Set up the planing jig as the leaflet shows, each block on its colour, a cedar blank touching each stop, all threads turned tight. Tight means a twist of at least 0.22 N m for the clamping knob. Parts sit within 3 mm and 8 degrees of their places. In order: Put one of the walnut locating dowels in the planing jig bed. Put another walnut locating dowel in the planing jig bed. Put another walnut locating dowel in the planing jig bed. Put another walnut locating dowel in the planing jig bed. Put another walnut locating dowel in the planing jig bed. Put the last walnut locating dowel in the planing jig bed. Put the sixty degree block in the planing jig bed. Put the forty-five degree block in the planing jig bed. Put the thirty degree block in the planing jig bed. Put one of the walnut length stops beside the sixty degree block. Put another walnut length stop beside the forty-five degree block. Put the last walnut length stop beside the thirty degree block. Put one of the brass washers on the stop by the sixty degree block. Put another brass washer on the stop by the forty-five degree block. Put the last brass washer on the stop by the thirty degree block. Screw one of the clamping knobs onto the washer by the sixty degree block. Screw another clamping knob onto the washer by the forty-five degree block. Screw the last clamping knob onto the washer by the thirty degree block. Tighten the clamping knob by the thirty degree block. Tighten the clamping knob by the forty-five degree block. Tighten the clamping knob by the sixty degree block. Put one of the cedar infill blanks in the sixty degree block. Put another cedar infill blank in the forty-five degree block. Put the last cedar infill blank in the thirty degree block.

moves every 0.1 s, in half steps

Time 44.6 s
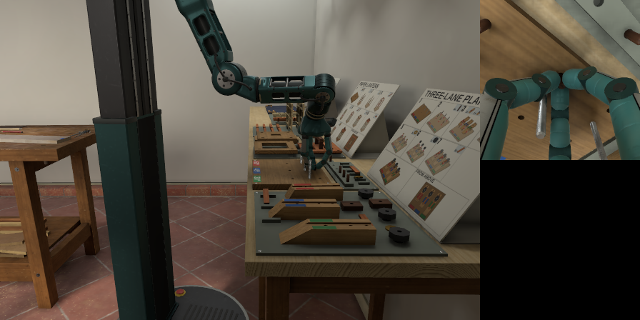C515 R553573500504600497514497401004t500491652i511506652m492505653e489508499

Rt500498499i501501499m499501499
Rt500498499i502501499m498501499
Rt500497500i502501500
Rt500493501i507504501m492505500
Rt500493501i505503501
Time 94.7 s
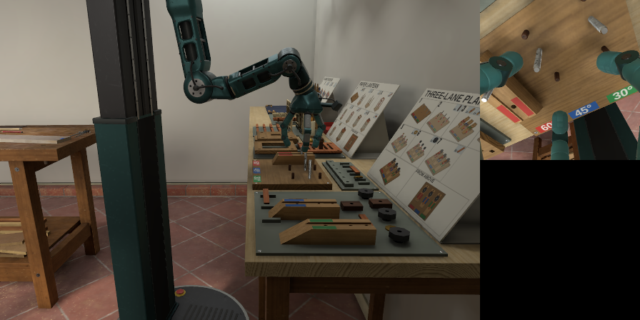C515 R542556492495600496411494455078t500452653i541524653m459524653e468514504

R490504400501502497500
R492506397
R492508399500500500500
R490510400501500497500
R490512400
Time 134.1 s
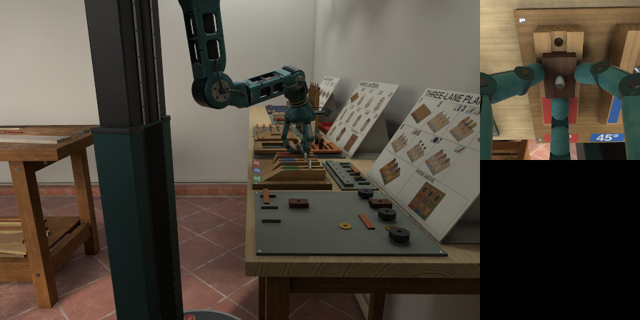C515 R545566520502600499445501416031t500475652i521512653m481511652e479514471

Ri495494497m500499499
Rt500505498i495494497m500499499
Ri495494497m500499499
Ri495494498m501499500
Rt500503499i497497499m500499500
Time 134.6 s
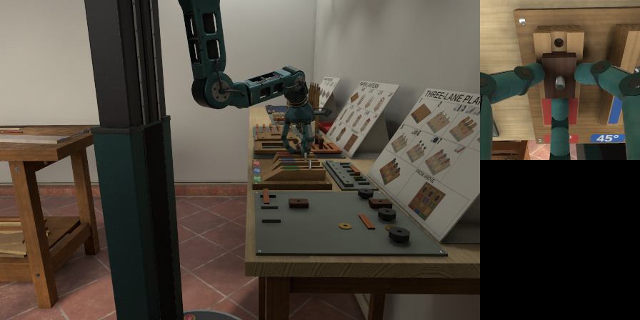C515 R545566520502600499445501416031t500475652i521512652m481511652e478514471

Rt500500501i500500501
Rt500499500i501501500m499501500
Rt500498500i502501500m498501500
Rt500498499m497502500
Rt500497500i503502500m497502500
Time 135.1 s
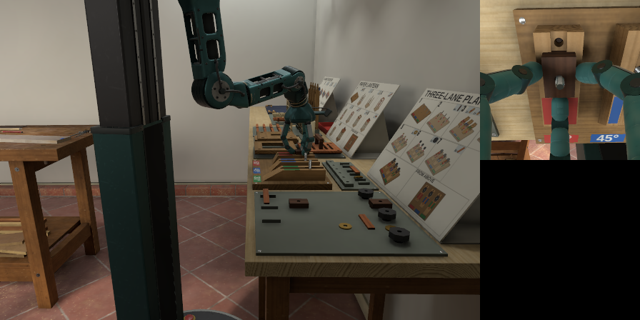C515 R545566520502600499445500416035t500473653i522513652m479512652e478514471

Rt500493500i508505500m492505500
Rt500494500i509505500
Rt500496500i508505500
Ri502501500
hold
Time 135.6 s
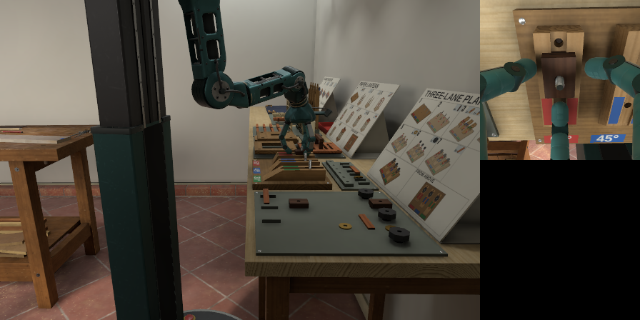C515 R545566520502600499445500416052t500466653i530518652m471517652e478514471

hold
R501488497
R502470495
R509460475
R520462444
R527472421
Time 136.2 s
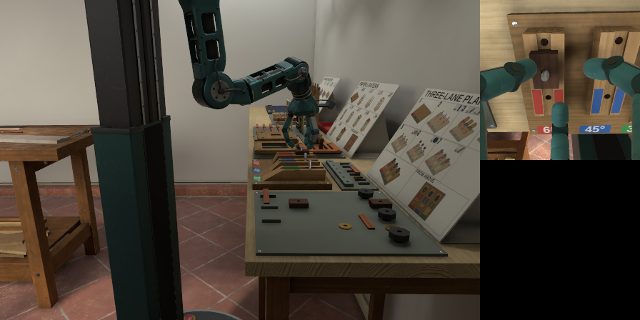C515 R547559514502600500445501416051t500466653i530517652m471517652e479514471

R531484409
R533496404
R535502403501498502500
R535506403
R533510404498500501500
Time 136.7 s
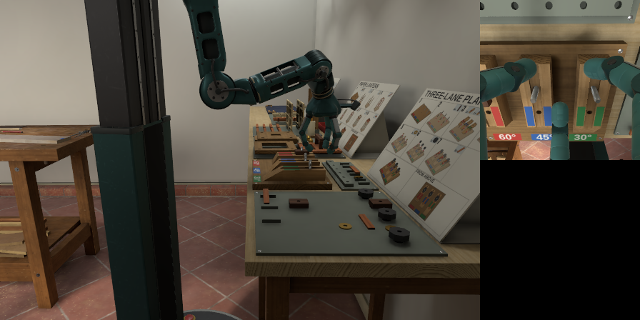C515 R557557488501600501446502416051t500466653i530517652m471517652e482514468

R533512404
R535512403498500501500
R534514405
R534516405
R533516404
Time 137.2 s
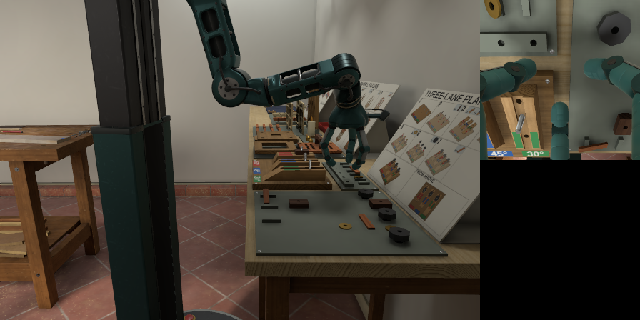C515 R567561462501600501446501416051t500466653i530517652m471517652e493512462

R534516405498498501500
R533518408
R531518413
R523514427
R519510447
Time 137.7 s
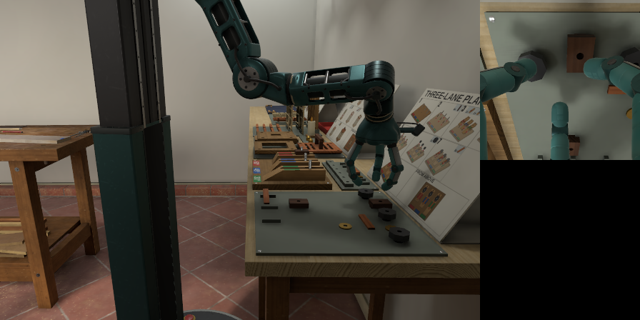C515 R575566437500600500447500415051t500466653i530517652m471517652e506506451

R511506469
R503502488
hold
hold
hold
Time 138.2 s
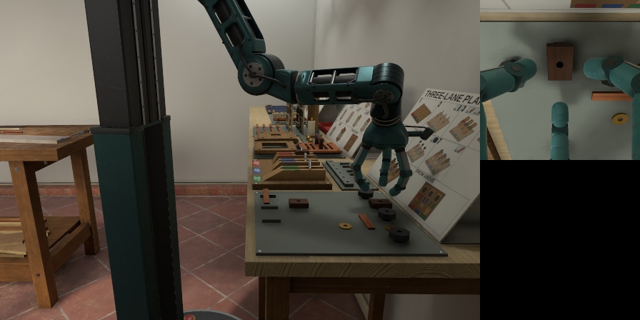C515 R576567433500600500447500415051t500466653i530517652m471517652e508504449

hold
R501514502
R501528502
R500534500
R500532500
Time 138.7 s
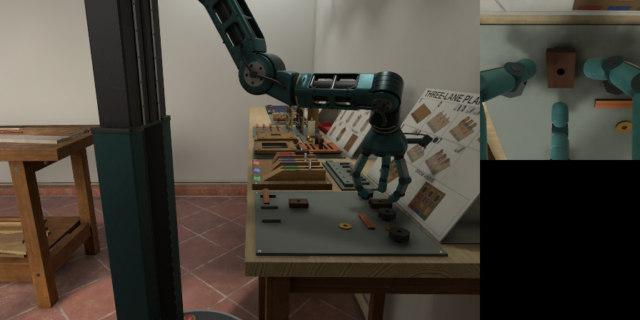C515 R577572434500600500447500415051t500466653i530517652m471517652e509504449

R500526500
R500518500
R498510501
hold
hold
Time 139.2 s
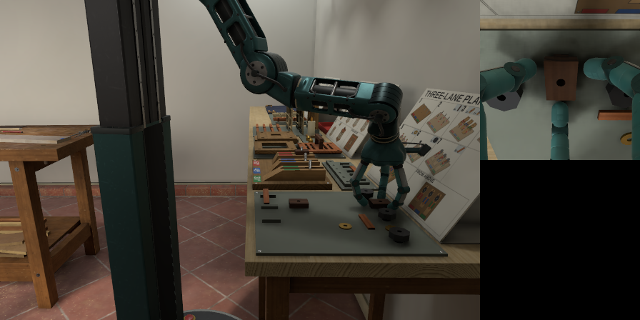C515 R576576434500600500447500415051t500466653i530517652m471517652e510503448

hold
R500500500t500505500i496498500m503498500
hold
Rt500505500i496498500
Rt500505500i496498500m503498500
Rt500505500i496498500m503498500
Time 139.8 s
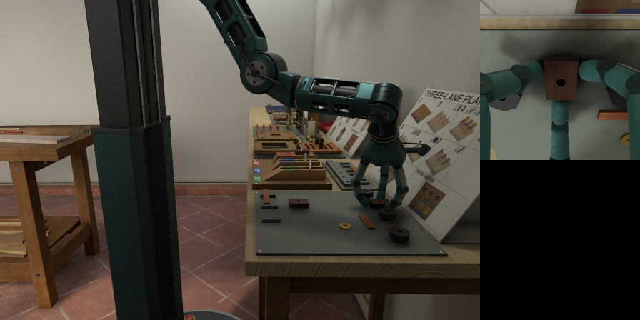C515 R576576434500600500447500415040t500473653i525514652m475514652e510503448

Rt500505500i496498500m503498500
Rt500505500i496498500m503498500
Rt500501500i501500500m503498501
Rm503498501
Rt500503499i497498499m501499500
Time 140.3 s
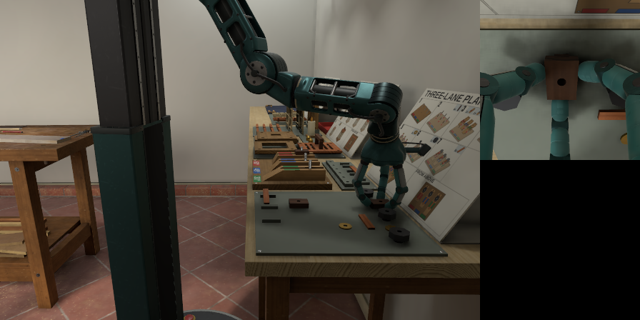C515 R576576434500600500447500415035t500476653i524514653m479512653e510503448

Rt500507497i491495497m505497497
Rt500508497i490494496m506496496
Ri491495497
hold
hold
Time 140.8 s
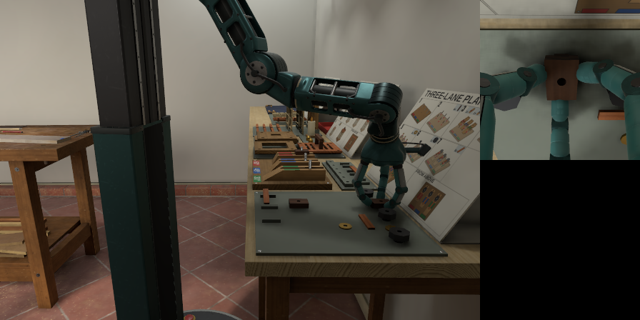C515 R576576434500600500447500415032t500477652i523513652m480512651e510503448

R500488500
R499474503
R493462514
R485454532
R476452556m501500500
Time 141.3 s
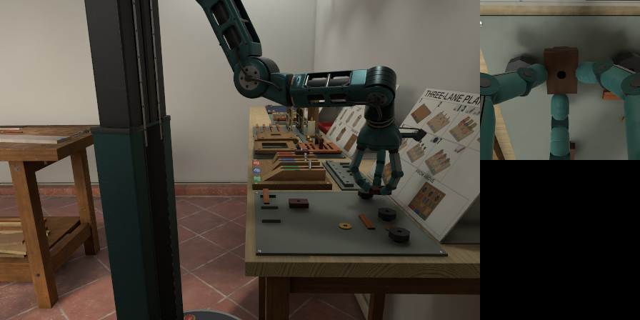C515 R574567438501600500447500415027t500479652i521512652m484509649e506506451

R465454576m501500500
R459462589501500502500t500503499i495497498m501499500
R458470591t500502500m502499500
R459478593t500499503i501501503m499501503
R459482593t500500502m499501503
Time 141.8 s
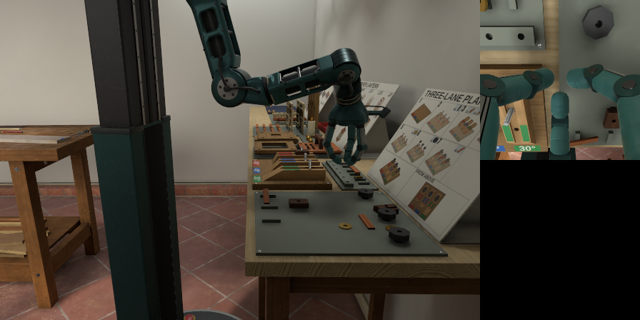C515 R563558463500600499447500415018t500484652i515509651m484509651e492512462

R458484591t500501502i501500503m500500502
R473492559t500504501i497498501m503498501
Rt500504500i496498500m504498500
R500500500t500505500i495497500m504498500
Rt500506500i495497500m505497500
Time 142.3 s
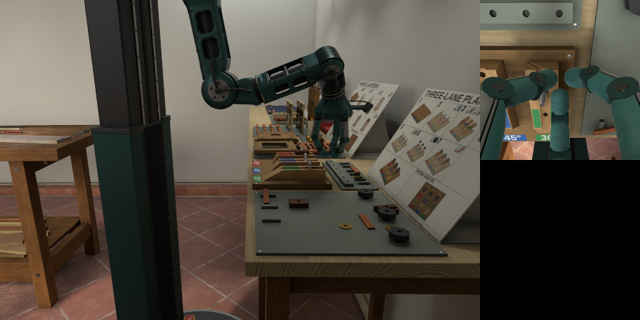C515 R558556473500600500447500415010t500489653i512507653m487507653e485513466

R502500499t500505500i495497500
Rt500505500i495497500m505497500
R497500499t500495500i502501500m499501500
R488502488t500488500i508505500m493504500
R478506474t500483499i513507499m488507499
